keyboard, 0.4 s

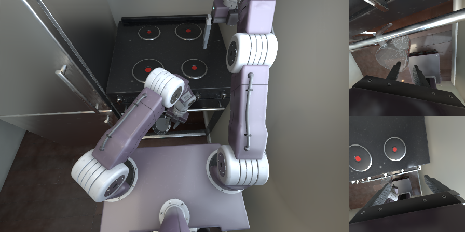R 181 397 521, 0 100 0, 100 0 6, 110. L -21 807 353, -29 95 -9, 89 24 -38, 40. Camera 1595, 0 89 45, 100 0 0

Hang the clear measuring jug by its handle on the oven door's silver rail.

L> d9 r76 s19
